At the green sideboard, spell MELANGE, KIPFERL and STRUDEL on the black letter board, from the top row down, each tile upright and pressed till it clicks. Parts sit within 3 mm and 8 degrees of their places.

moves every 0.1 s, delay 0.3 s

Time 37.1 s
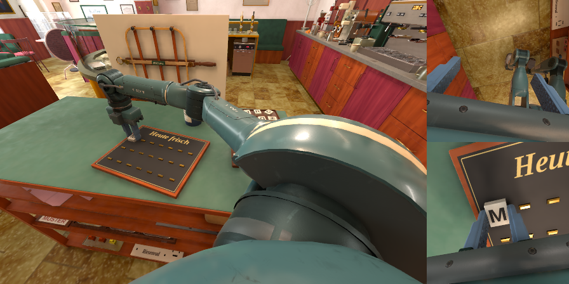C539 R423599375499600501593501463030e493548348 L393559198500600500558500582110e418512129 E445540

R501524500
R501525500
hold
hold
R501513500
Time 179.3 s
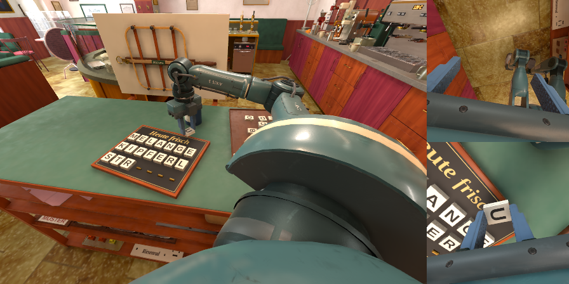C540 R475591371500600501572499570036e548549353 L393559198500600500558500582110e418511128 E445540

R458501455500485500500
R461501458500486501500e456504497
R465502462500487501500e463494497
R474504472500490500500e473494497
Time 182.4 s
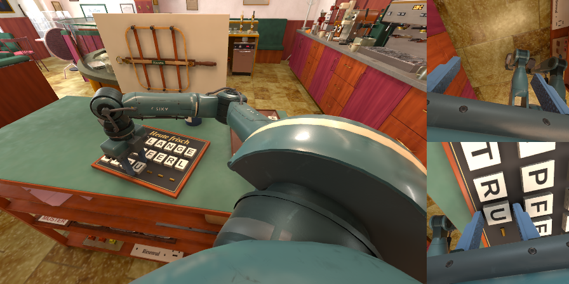C540 R441598335500600500536499593046e513555353 L393559198500600500558500582110e418511128 E445540

R526494517500517500500
R537496524500524500500
R546497529500530500500
R550498532500533500500
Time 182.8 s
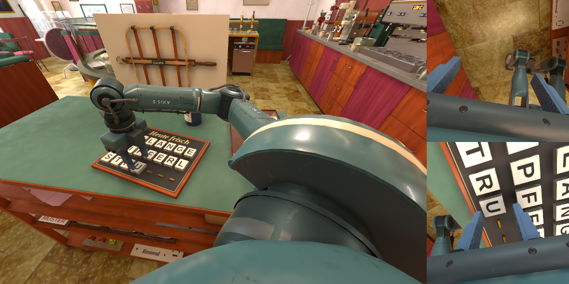C540 R444592337500600500543499590046e515553354 L393559198500600500558500582110e418512128 E445540

R553499533500535500500
R553500534500535500500
R553500534499535500500
R552500534500534499500
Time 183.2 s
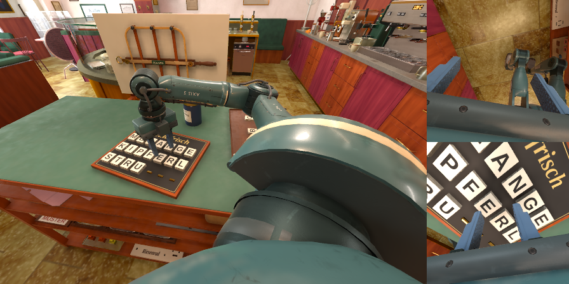C540 R463591349500600500577500564046e536551355 L393559198500600500558500582110e418512128 E445540

R552500534500534499500
R552500534500535500500
R552500534500535500500
R553500534500535499500
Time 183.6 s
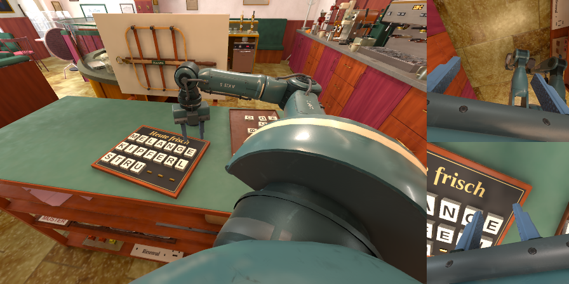C540 R486591364500600500599500516046e559545349 L393559198500600500558500582110e418512128 E445540

R553500534500534499500
R553500534500534500500e519492485
R552500534500535500500e514495488
R552500534501535499500e510496491
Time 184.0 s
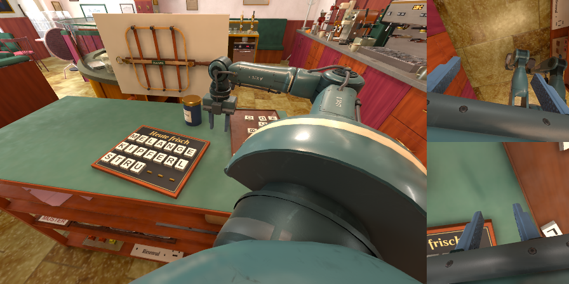C540 R509591379500600500593500464046e574538341 L393559198500600500558500582110e418512128 E445540

R553500534501535499500e506496494
R552501534500534500500e501498499
R549503532500532500500e497501503
R543505528501528499500e495503505
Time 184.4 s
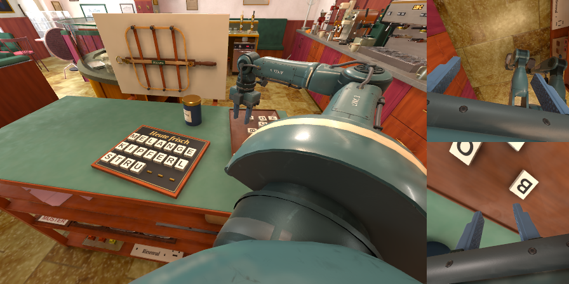C540 R530591392500600499567500426046e581535335 L393559198500600500558500582110e418511128 E445540

R532508521501521499500e494504506
R520509514500514499500e494505505
R509507507
hold
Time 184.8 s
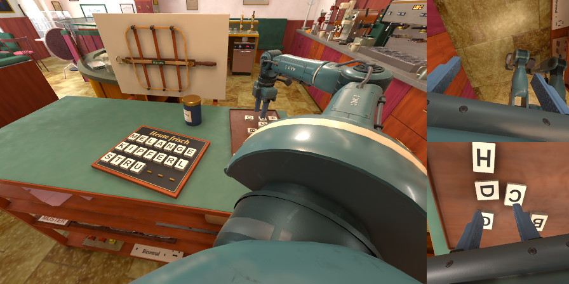C540 R555592407500600500517500402046e580535336 L393559198500600500558500582110e418512128 E445540

R500500500501500500500
hold
hold
R499508500
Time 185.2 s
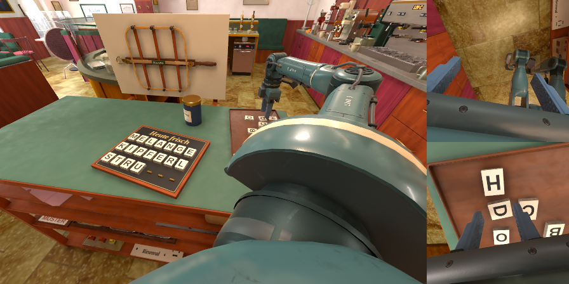C540 R560595410500600500505500400046e578537338 L393559198500600500558500582110e418512128 E445540

R498515500
R499511500
R500504500
hold
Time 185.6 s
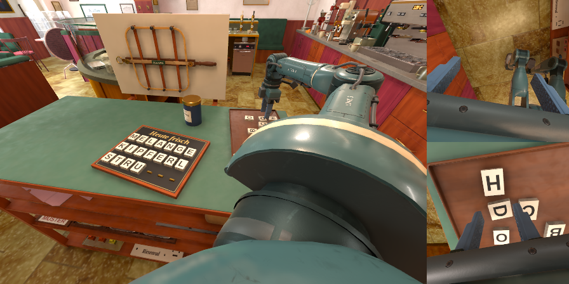C540 R560596410500600500504500400046e579537337 L393559198500600500558500582110e418512128 E445540

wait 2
R500501500
R500502500
R500504500
R500506500
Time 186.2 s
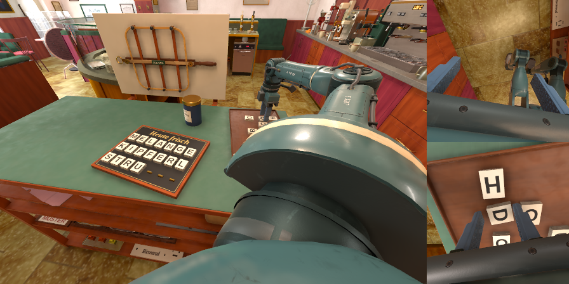C540 R560599410500600500505500400046e578537338 L393559198500600500558500582110e418512128 E445540

R500506500
hold
hold
R500500500
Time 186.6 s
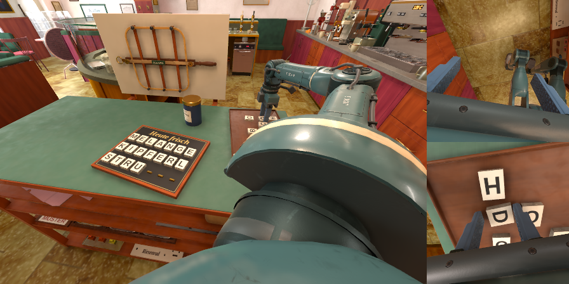C540 R560600410500600500505500400046e578537338 L393559198500600500558500582110e418512128 E445540

hold
R500500500500500500481
hold
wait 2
R500499500
